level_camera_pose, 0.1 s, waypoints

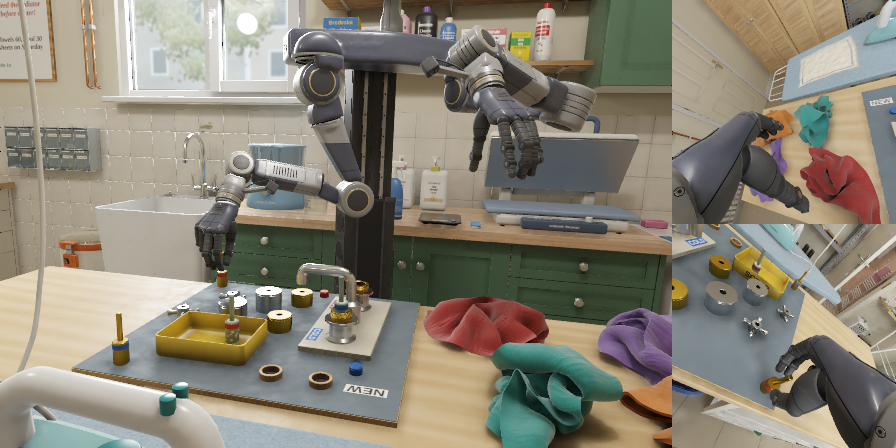R -254 286 1020, 0 100 0, -30 0 -95, 25, tips 15 27 124, 24 67 125, 6 68 126, -10 40 66, -22 39 60. L 267 42 783, 0 100 0, -28 0 96, 96, tips 15 12 123, 21 -106 124, 4 -106 125, -13 -107 122, -28 -104 102. Base. Camera 352, 0 18 98, 100 -3 0
R437571505500600500470500405025t500500500i500500500m500500500r500500500l500500500 L567510446500600500472500596096t500500500i500500500m500500500r500500500l500500500 B500500500

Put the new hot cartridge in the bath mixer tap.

R437576505500600500471500404014t500505500i500494500m501493500r500501499
